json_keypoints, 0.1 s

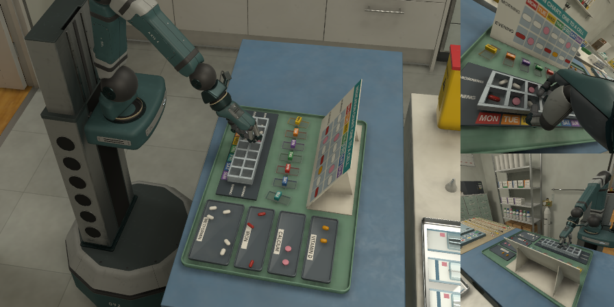R 481 -91 31, 6 12 -99, 90 -43 0, 12, tips 17 28 107, 18 66 108, 6 43 73. Base. Camera 780 -1377 1275, -19 69 -70, 97 23 -3
{"arm": {"points": [473.5, -106.4, 150.2, 466.4, -84.5, 31.3, 495.2, -98.4, 31.4], "thumb": [17.1, 27.6, 106.5], "index": [17.6, 65.8, 108.1], "middle": [5.9, 43.3, 72.9]}, "base": [0.0, 0.0, 0.000]}

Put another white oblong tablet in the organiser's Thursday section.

{"arm": {"points": [472.6, -110.1, 157.6, 465.6, -88.1, 38.8, 494.4, -102.1, 38.8], "thumb": [17.4, 27.7, 107.0], "index": [16.8, 66.1, 108.3], "middle": [6.0, 43.4, 73.6]}, "base": [0.1, 0.0, -0.001]}
